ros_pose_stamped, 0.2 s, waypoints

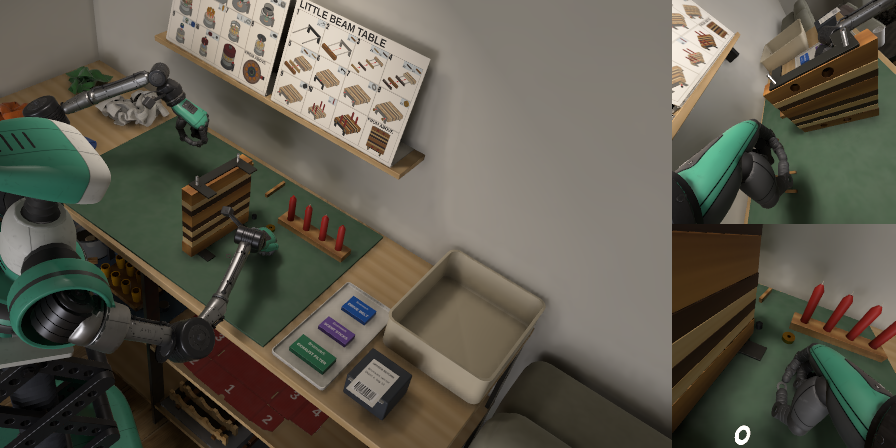R 627 90 826, -14 32 -94, 92 40 0, 3, tips 18 32 107, 18 57 109, 6 44 70, -10 40 62, -21 39 56. L 537 351 1032, 0 0 -100, -74 67 0, 0, tips 17 -40 106, 19 -51 107, 7 -44 67, -10 -41 60, -22 -40 55. Base. Camera 45 -1182 2232, 41 62 -67, 89 -44 14
right_pose: {position: {x: 0.6269, y: 0.0903, z: 0.8255}, orientation: {x: -0.541, y: -0.822, z: -0.096, w: 0.149}}
right_gripper: {position: 0.0034}
right_thumb: {thumb_x: 0.0182, thumb_y: 0.0323, thumb_z: 0.1070}
right_index: {index_x: 0.0183, index_y: 0.0574, index_z: 0.1085}
right_middle: {middle_x: 0.0061, middle_y: 0.0440, middle_z: 0.0702}
right_ring: {ring_x: -0.0100, ring_y: 0.0404, ring_z: 0.0623}
right_little: {little_x: -0.0208, little_y: 0.0391, little_z: 0.0563}
left_pose: {position: {x: 0.5365, y: 0.3514, z: 1.0320}, orientation: {x: -0.406, y: 0.914, z: 0.000, w: 0.001}}
left_gripper: {position: 0.0000}
left_thumb: {thumb_x: 0.0172, thumb_y: -0.0396, thumb_z: 0.1057}
left_index: {index_x: 0.0192, index_y: -0.0514, index_z: 0.1070}
left_middle: {middle_x: 0.0069, middle_y: -0.0443, middle_z: 0.0673}
left_ring: {ring_x: -0.0098, ring_y: -0.0414, ring_z: 0.0602}
left_little: {little_x: -0.0217, little_y: -0.0398, little_z: 0.0549}
base: {forward: 0.0000, left: 0.0000, turn_left: 0.000}

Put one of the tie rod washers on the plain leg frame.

right_pose: {position: {x: 0.6271, y: 0.0902, z: 0.8255}, orientation: {x: -0.540, y: -0.823, z: -0.095, w: 0.149}}
right_gripper: {position: 0.0003}
right_thumb: {thumb_x: 0.0175, thumb_y: 0.0367, thumb_z: 0.1048}
right_index: {index_x: 0.0189, index_y: 0.0520, index_z: 0.1063}
right_middle: {middle_x: 0.0061, middle_y: 0.0440, middle_z: 0.0673}
right_ring: {ring_x: -0.0100, ring_y: 0.0404, ring_z: 0.0593}
right_little: {little_x: -0.0208, little_y: 0.0391, little_z: 0.0544}
left_pose: {position: {x: 0.5376, y: 0.3510, z: 1.0317}, orientation: {x: -0.406, y: 0.914, z: 0.000, w: 0.001}}
left_thumb: {thumb_x: 0.0174, thumb_y: -0.0415, thumb_z: 0.1048}
left_index: {index_x: 0.0193, index_y: -0.0498, index_z: 0.1063}
left_middle: {middle_x: 0.0068, middle_y: -0.0444, middle_z: 0.0667}
left_ring: {ring_x: -0.0099, ring_y: -0.0410, ring_z: 0.0604}
left_little: {little_x: -0.0214, little_y: -0.0397, little_z: 0.0550}
base: {forward: -0.0001, left: 0.0000, turn_left: 0.000}
